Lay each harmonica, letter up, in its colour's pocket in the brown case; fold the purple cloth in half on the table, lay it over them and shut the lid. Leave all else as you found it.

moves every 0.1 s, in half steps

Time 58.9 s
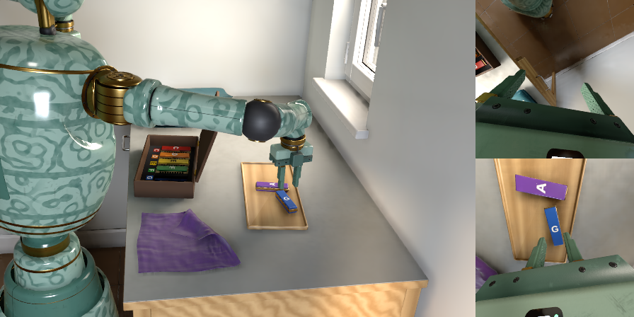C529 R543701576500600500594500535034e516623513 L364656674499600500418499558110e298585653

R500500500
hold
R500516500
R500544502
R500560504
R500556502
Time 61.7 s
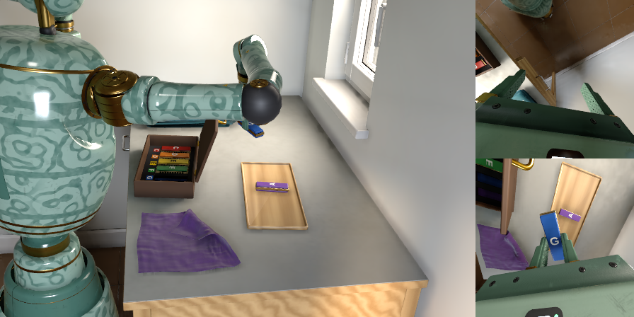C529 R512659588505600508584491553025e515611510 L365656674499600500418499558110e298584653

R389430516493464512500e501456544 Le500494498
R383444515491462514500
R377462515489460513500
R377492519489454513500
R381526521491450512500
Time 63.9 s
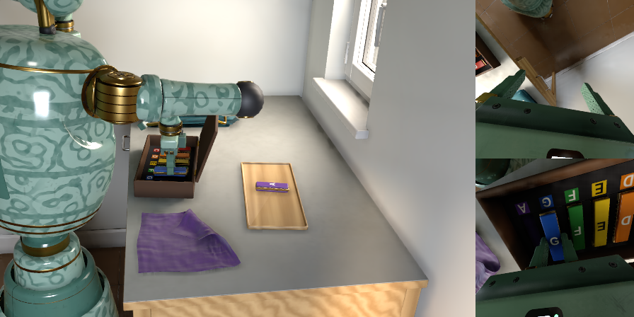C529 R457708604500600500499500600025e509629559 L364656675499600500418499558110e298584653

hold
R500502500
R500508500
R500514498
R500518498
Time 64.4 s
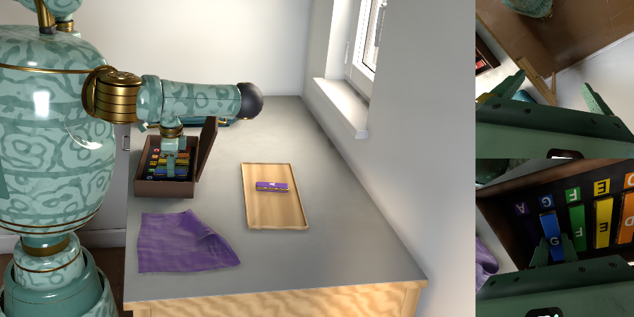C529 R457710603500600500499500600025e509630559 L364656675499600500418499558110e298584653

R500520500
R500518502
R500512500
hold
hold
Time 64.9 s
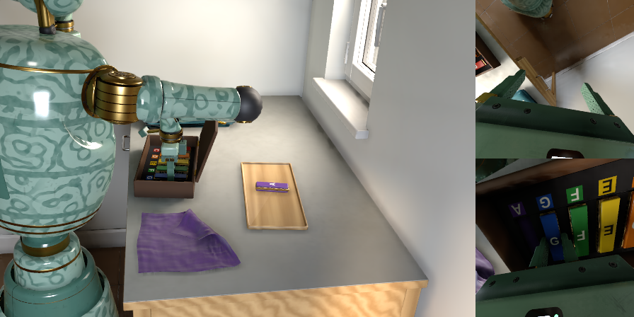C529 R457714604500600500499500600025e509633559 L364656674499600500418499558110e298584653

R498500500500500500510
R498500500500500500509
hold
hold
R500494498
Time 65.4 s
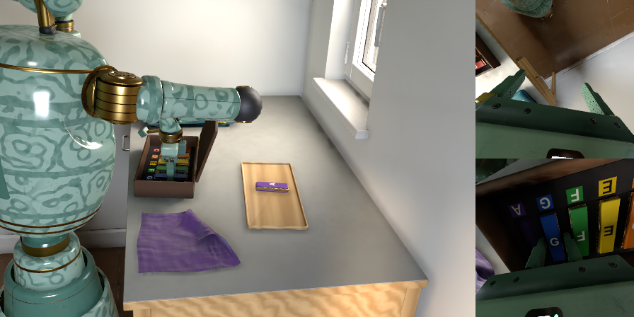C529 R457714604500600500499500600034e508633559 L364656675499600500418499558110e298584653

R502464498
R504430498
R512412497500500498500
R525408491498500496500
R535408490498500496500
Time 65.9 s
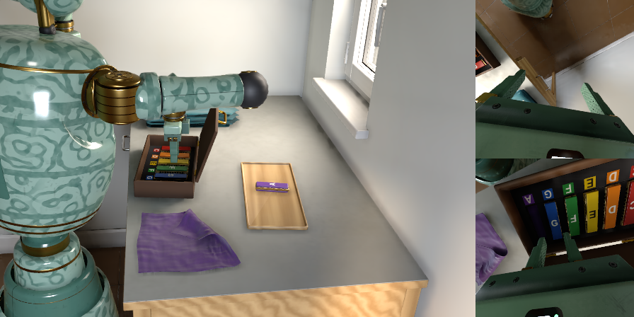C529 R461694603502600500499500600034e511621556 L364656675499600500418499558110e298584653

R543408488498502496500
R547408487498502494500
R547408487498502494500
R549408487498500494500
R553410487498502494500
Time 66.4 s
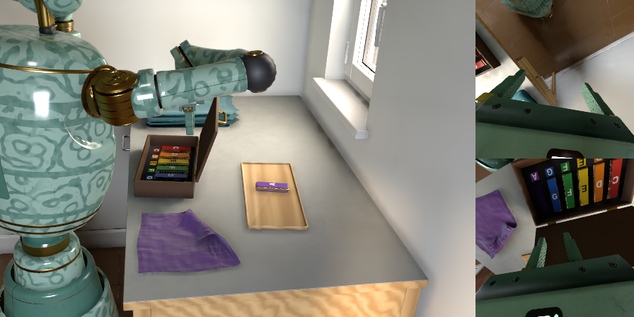C529 R474669599506600499500501600034e514606544 L364656675499600500418499558110e298584653

R559414487498502494500
R565422488498502494500
R577442490500504500500
R586468495500506506500
R590508497500506508500
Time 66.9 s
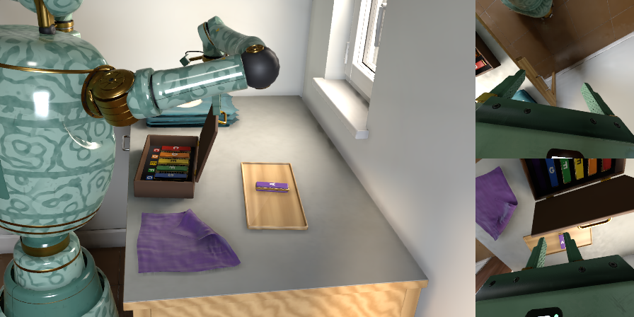C529 R493654597505600499503501600034e514598530 L364656674499600500418499558110e298584653

R588540501502504506500
R582560503502502504500
R578568503500502502500
R572574500500502500500
R570578502
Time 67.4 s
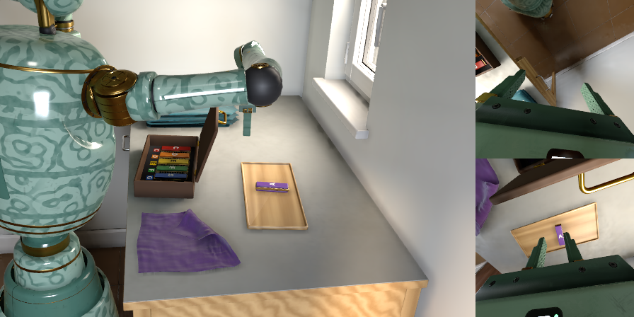C529 R512669597501600499505501600034e516607525 L364656674499600500418499558110e298584653

R568580502502500500500
R566582500
R562582500500500500500
R556582501500500500500
R544582503
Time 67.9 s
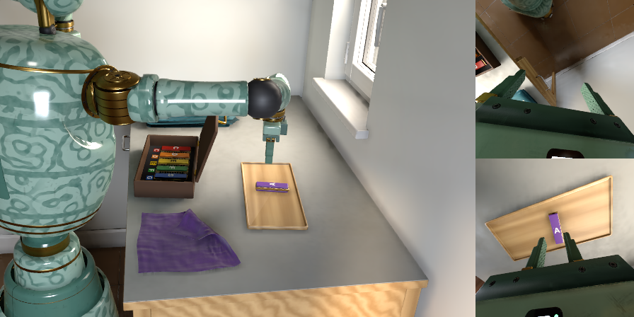C529 R531693597499600499505501600034e517616528 L364656674499600500418499558110e298584653

R530574500
R514546499
R504518500
hold
hold
hold
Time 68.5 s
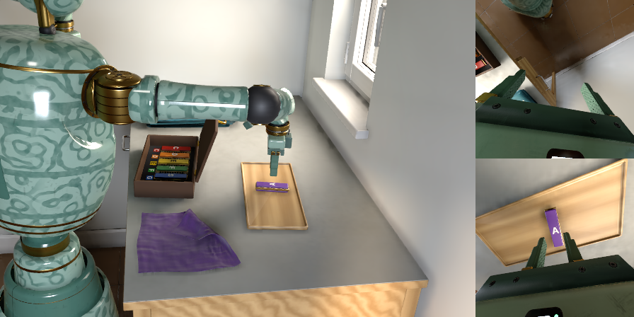C529 R534701597500600500505500600034e517621531 L364656674499600500418499558110e298584653

R502532500
R504560502
R504562502
R502548500
R498526500
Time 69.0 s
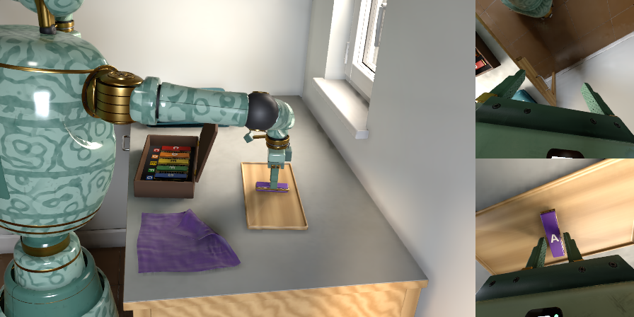C529 R534714597500600500505500600034e516627534 L365656675499600500418499558110e298584653

hold
hold
R500498498500500500465
hold
hold
hold
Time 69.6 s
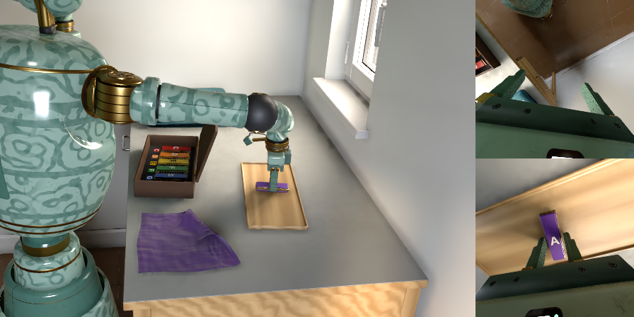C529 R534714597500600500505500600032e516628535 L364656674499600500418499558110e298584653

R500500500
hold
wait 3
R494456500e505470490
R486412501
R476392501500500496500
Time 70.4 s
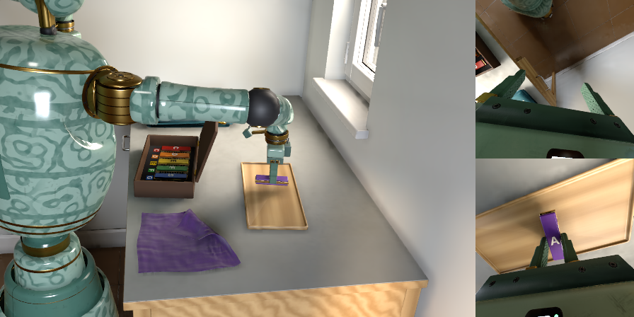C529 R533706598500600500505500600025e517622532 L365656675499600500418499558110e298584653

R470396500500500494500
R468398502498500494500
R466398504498500492500
R464398504498502492500
R462398502500500494500
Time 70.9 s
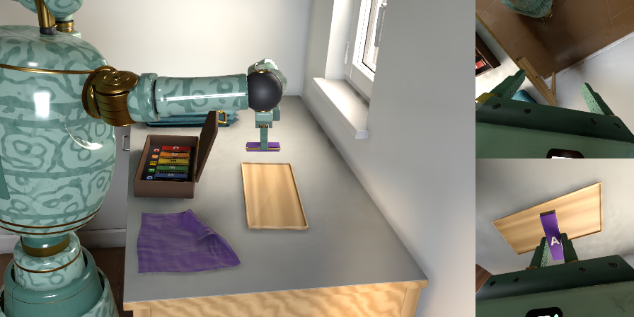C529 R525679598507600500505500600025e517610527 L365656675499600500418499558110e298584653

R458402502500500494500
R452404501498500492500
R442408503
R434414504500500500500
R422424503499498510500
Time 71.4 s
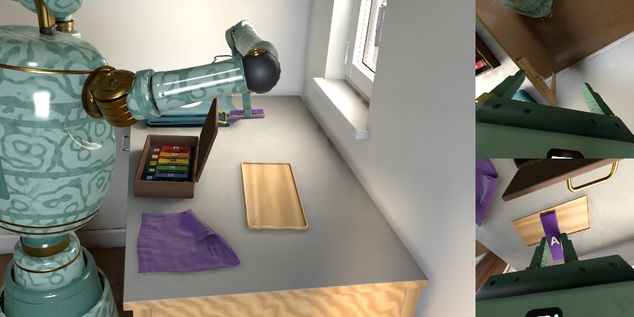C529 R511654599512599500505500600025e514599527 L364656675499600500418499558110e298584653

R410438503499498520500
R398454502499496524500
R394472500498496526500
R392500496498496528500
R396528494498498526500e505522520
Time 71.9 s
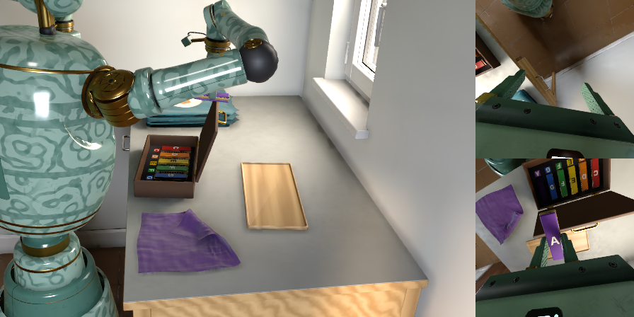C529 R484645600492600499502502600025e514596532 L364656675499600500418499558110e298584653

R412554491501498512500e505526520
R429574486502498498500e505528524
R445586485500498492500e504532526
R457594483500498492500e502538530
R465596484502498492500e500540530
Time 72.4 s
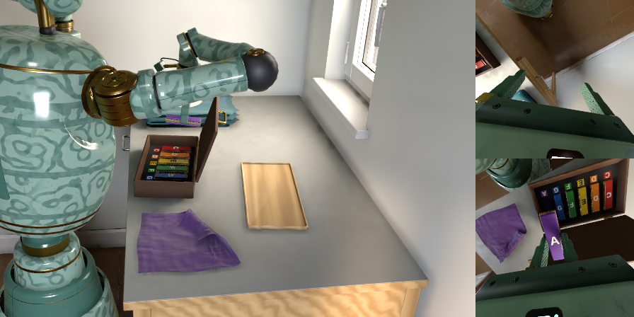C529 R467665597492600499500501600025e515604539 L364656675499600500418499558110e298584653

R469598484502498492500
R471596484503498490500
R473596484501498490500
R475592487
R479586489500500498500
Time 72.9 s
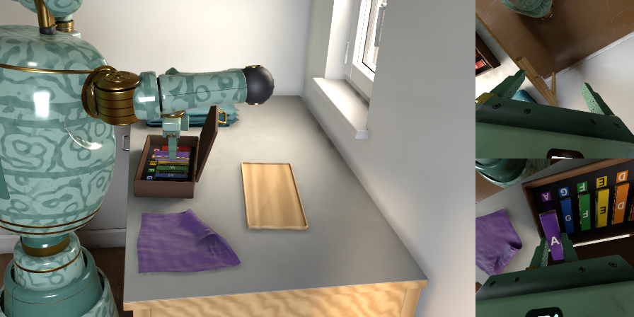C529 R459692593499600499499501600025e514617549 L364656675499600500418499558110e298584653

R488574491
R494562496
R498546498
R500528498
R500512500
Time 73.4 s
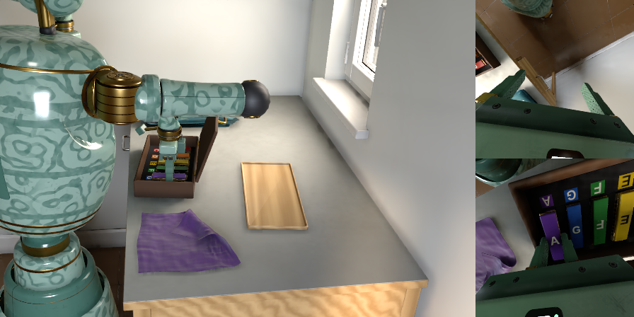C529 R457707592500600499499501600025e512627552 L364656675499600500418499558110e298584653

R500504500
hold
hold
hold
R500504500
R500512500502500498500
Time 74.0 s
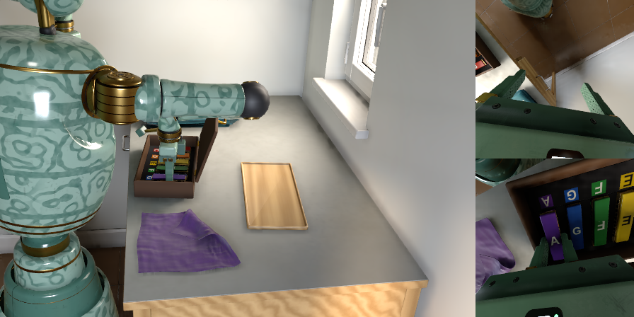C529 R457708592500600500499500600025e512627552 L364656674499600500418499558110e298584653

R500518498
R500520498
R500520500
R500518500
R500512500
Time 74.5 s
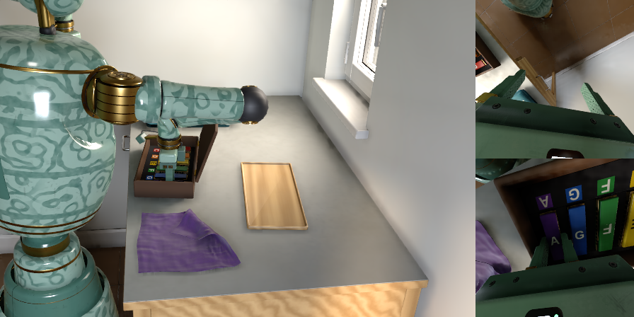C529 R458714592500600500499500600026e512630553 L364656675499600500418499558110e298584653

hold
hold
R500504498500500500510 L495504490498524474488
R500500498500500500509 L491510475495548450475
R496468500 L506522460497560444500
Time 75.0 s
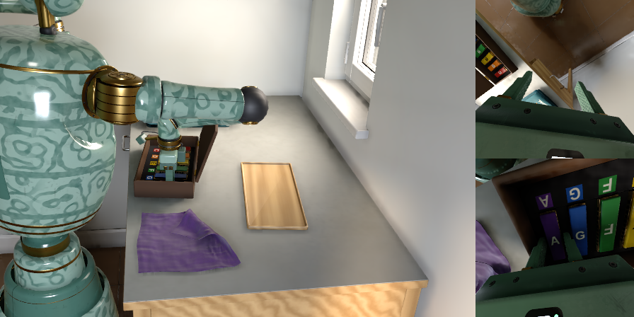C529 R457713592501600500499500600035e512631553 L364658671522597494436519574085e286600650

R498432500 L533530448501566450484
R502414500 L558540435504572462500
R502410498 L570552426505576476486e531426526
R500408498 L572558430510574497500e587362561
R498410500500500502500 L574562436516570509486
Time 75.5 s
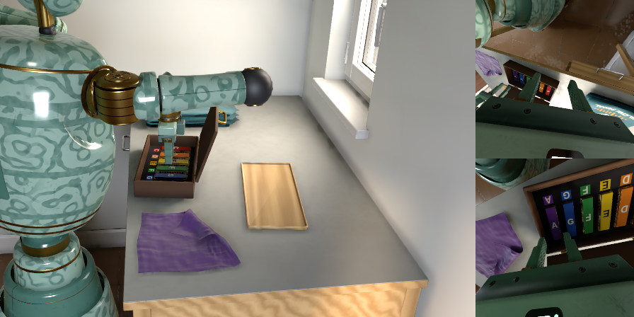C529 R457689592501600501499499600035e513617550 L379671653533592477502524597042e290601654

R484428507498514526500 L578564436523570517500
R465448518499530556500 L576566436531570524489
R462452528504540570500 L566562442538570528500e710466546
R468444538508544573500 L551554457541564526500e670518532
R473434549508548571500 L529534476529542516500e603536520
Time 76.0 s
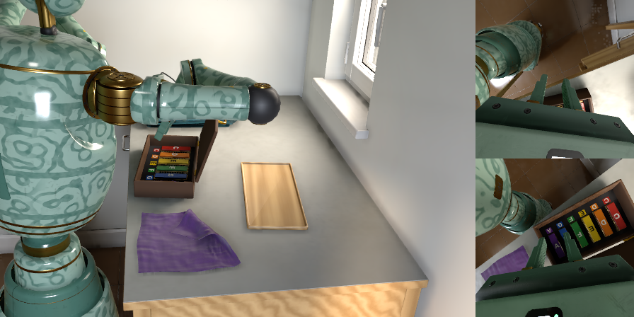C529 R449674599452587512529503596035e517622535 L396686640501600497556502583030e340588668

R479428557506550568500 L511512491514518505500e540522508
R480426561502552568500
R482428563498554570500
R482434565492552570500
R476440567484550569497
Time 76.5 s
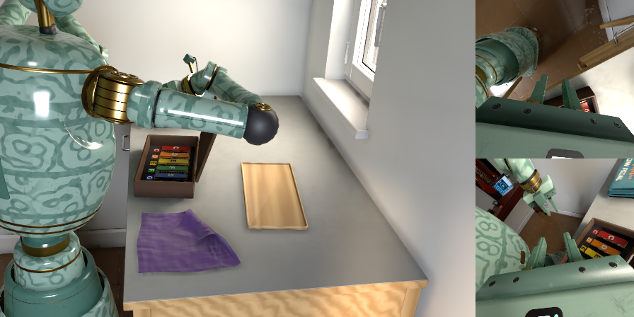C529 R444655616422547542560534573033e516631526 L396687640500600500559500580030e345590669

R470448566476546567500
R468456566470546568500e494528526
R468468564464542566500e494518536
R468478562458540564500
R470490560454540561500
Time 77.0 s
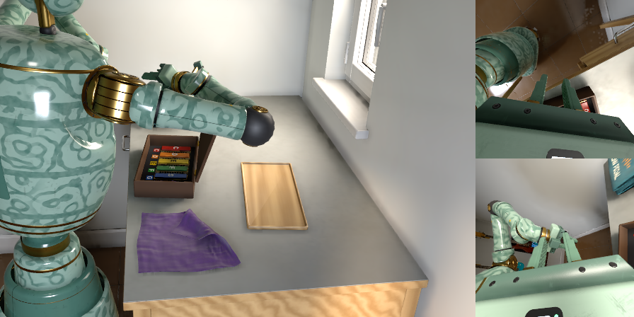C529 R436646633424518563545584530032e515636535 L396687640500600500559500580030e345590669

R473500559450540559500
R477514555447540555500
R485526551445542551500
R497544544441544545500
R504560536438546536500
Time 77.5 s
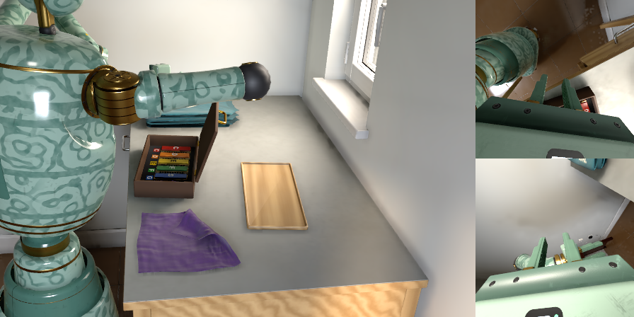C529 R432653647443522579501597474032e512615554 L396687640500600500559500581030e345590669

R509572523434548528500
R514578507433550522500
R517584487431550516500
R520588469429550510500
R521584447428546502500
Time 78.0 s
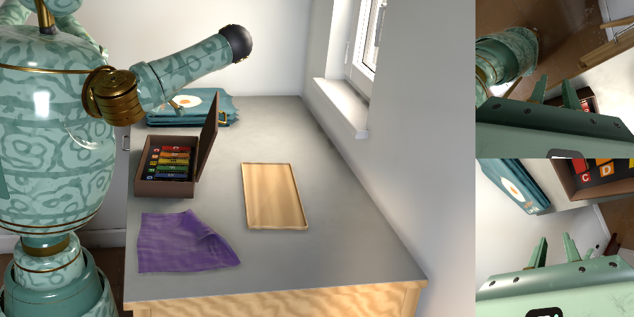C529 R436674644471563572463562431032e501597570 L396687640500600500559500580030e345590669

R522578427426542496500
R519558419434534492500e385392543
R515538421444524491500e376400533
R512528425449520489500e370416526
R512520429453516489500e391440518
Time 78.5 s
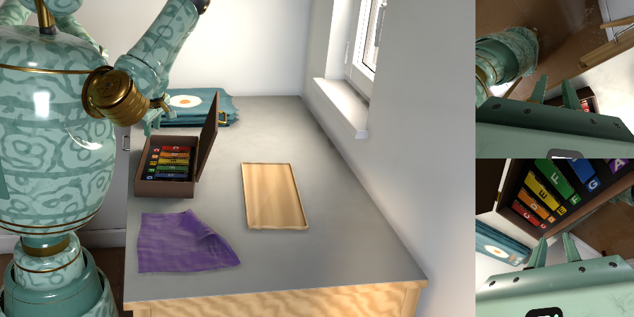C529 R440686626490592537447527420032e473573580 L396687640500600500559500580030e345590669

R508508434461510490500e426462506
R506502438464506492500e474484498
R504500438466506492500e522506495
R502498438466506494500e544518495
R501500452472504496500e530516498
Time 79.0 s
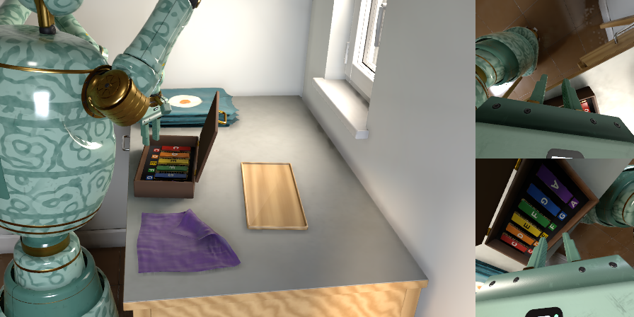C529 R442686608500600503441502420032e469570580 L396687640500600500559500580030e345590669

R499500478e512510501
hold
hold
hold
R500494500e510500497 L500494498
R500482500e525498491 L500482498e498482494
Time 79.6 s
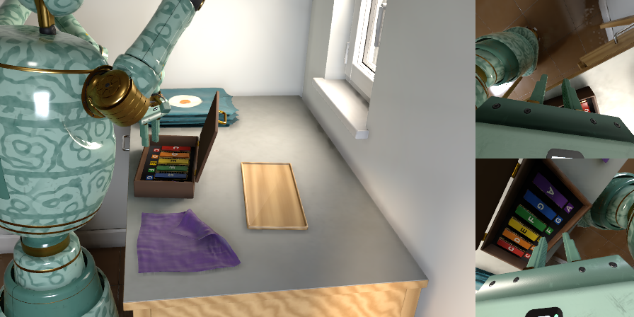C529 R442686607500600500441500420032e472571579 L396687640500600500559500581030e345590669

R500466498e535492486 L500466498e496468492
R500452498502500498500e535484482 L500452498e493456488
R500444498e531478478 L500444498e489450487
R500450500e523478483 L500450500e491456489
R500458500e517476487 L500456500e494460492
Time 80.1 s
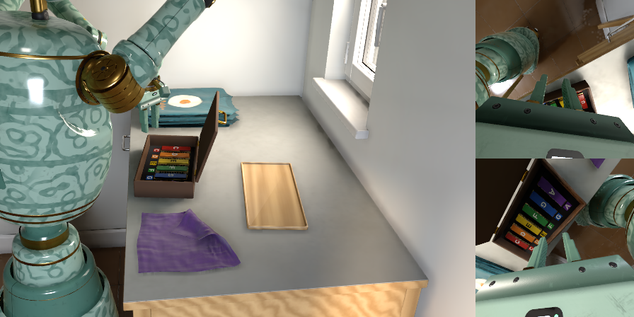C529 R442674606501600501441501420032e480566574 L396674640500600500559500581030e343579666

R500458500e513476489 L500458500e494460492
R498458498e513478489 L500458500e494460492
R500460498e513480491 L500460500e496462492
R500462500e515480491 L500460498e496462494
R500468500e514486493 L500466498e498468496
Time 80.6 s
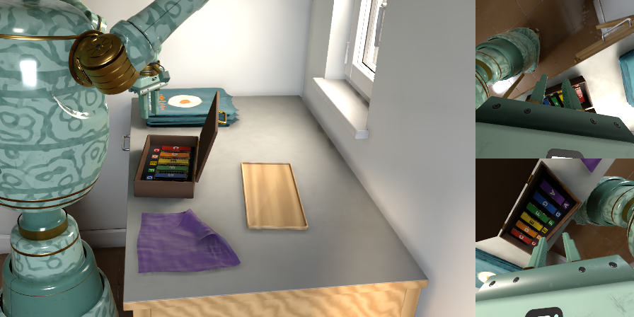C529 R442663606501600501441501419032e483560571 L396663640500600500559500580030e341568664

R500478500498500502500e514496495 L500480500e500478498
R500492500e514508497
R500500500500500500500
R500500500
hold
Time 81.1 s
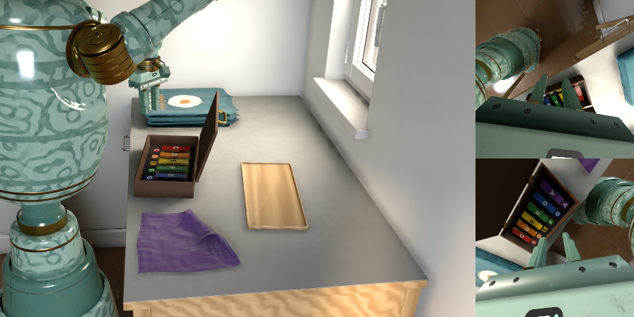C529 R442661607500600500441500420032e486560571 L396661640500600500559500580030e341566664

hold
B499500499
B498498492
B494495481
B490492469
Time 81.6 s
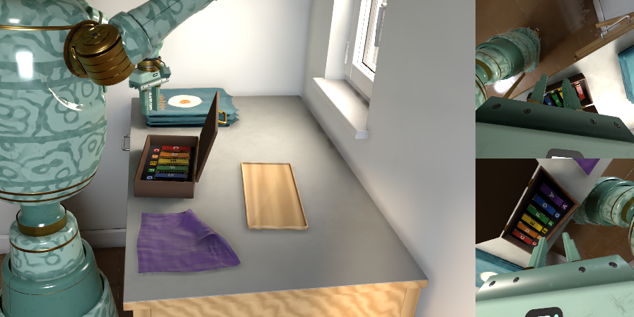C529 R443661604500600500439500421032e486560566 L399661639500600500561500579030e345565663

B487490459
B485488449
B481486440
B479485434
B477484429
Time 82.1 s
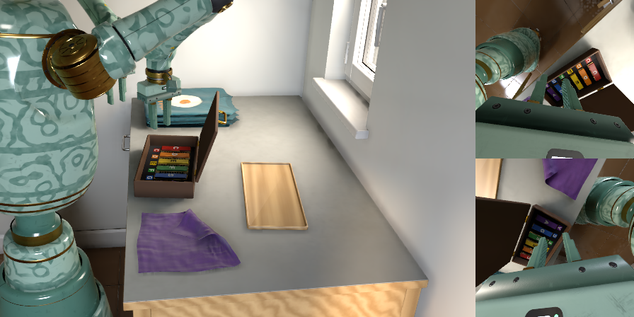C529 R453661582500600500426500433032e488560533 L415661624500600500574500567030e368565656

B476482424
B475482422
B475482422
B475482422
B477483425
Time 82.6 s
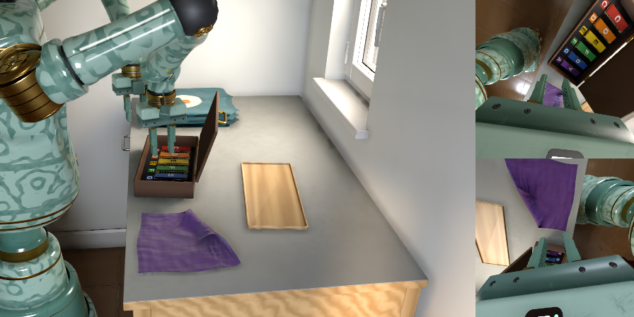C529 R459661539500600500409500459032e479560486 L436661590500600500591500541030e400565638

B478484429
B479485435
B482486444
B485488452
B488491461
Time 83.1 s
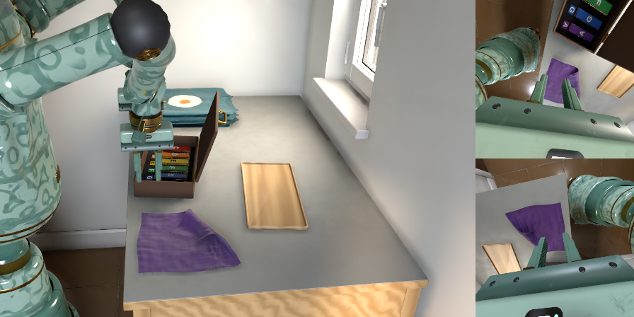C529 R455660509500600500402500480032e462560451 L443661565500600500598500520030e420565618

B492494472
B495496483
hold
hold
hold
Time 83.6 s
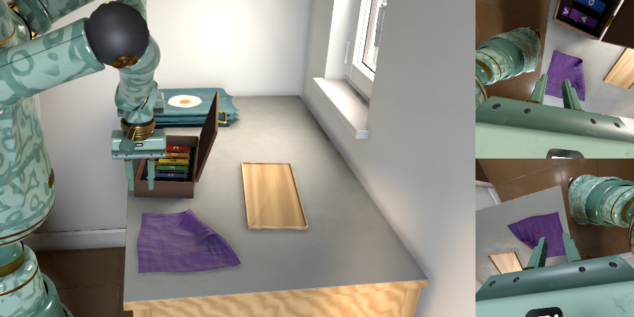C529 R452660500500600500401500487032e457560443 L445661556500600500599500513030e424565612

hold
hold
hold
L500498506
L505494524504498498500
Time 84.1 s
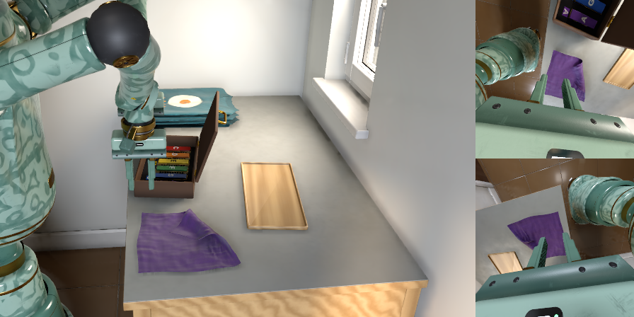C529 R452660500500600500401500487032e457560443 L445661556500600500599500513030e424565613

L511488551510494495500
L513482581514488493500
L512474611518484493500
L504466632520482493500
L491462648520480493500
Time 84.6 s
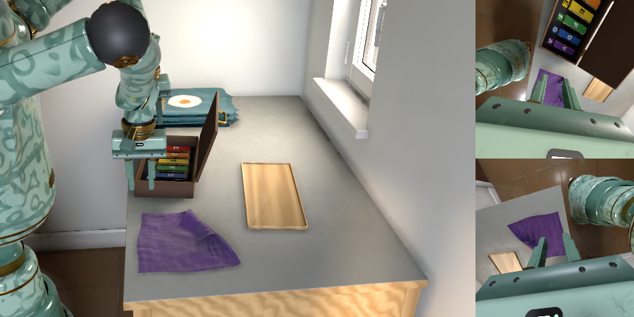C529 R452660500500600500401500487032e457560443 L448655580505599513597492524030e411560622

L473464653520476495500
L455472646516476497500
L440482631512476501500
L430498608506480502500e381554549
L427518576500486506500e393576542
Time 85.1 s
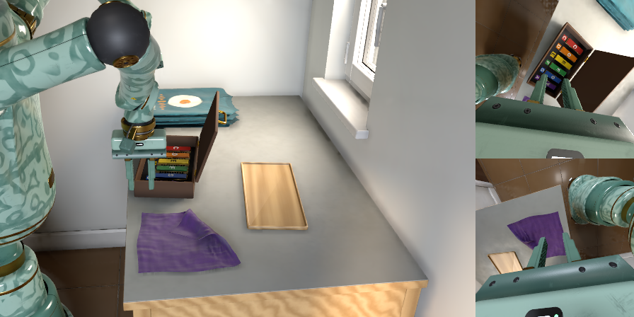C529 R452660500500600500401500487032e457560443 L436650616503597524590487542030e379566638

L433534544494492508500e410590531
L445546513488500507500e433602518
L463554482486508507500e455608511
L480554461484516505500e476610503
L493548446484522503500e492608496
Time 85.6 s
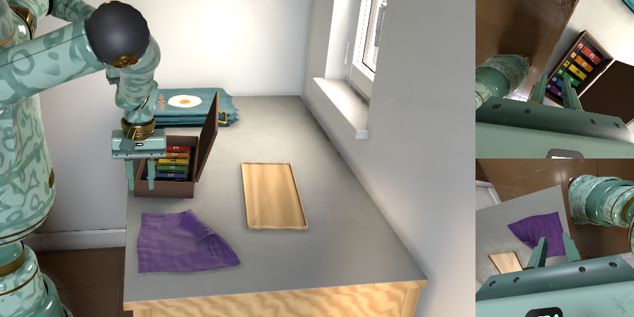C529 R452660500500600500401500487032e457560443 L425662617498599512592497539030e363594643

L506538438486524501500e509598490
L516530435488526499500e525588485
L520524439490524499500e529570486
L519514449492522500500e529550488
L514508463494516498500
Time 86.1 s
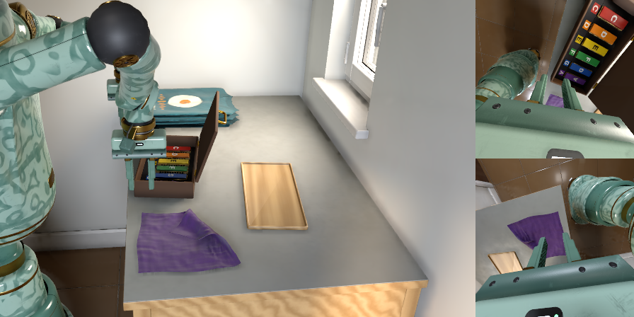C529 R452660500500600500401500487032e457560443 L428670601499600501598501518030e368615640

L507504478496510498500
L502500492
hold
hold
R500544498 L512528467
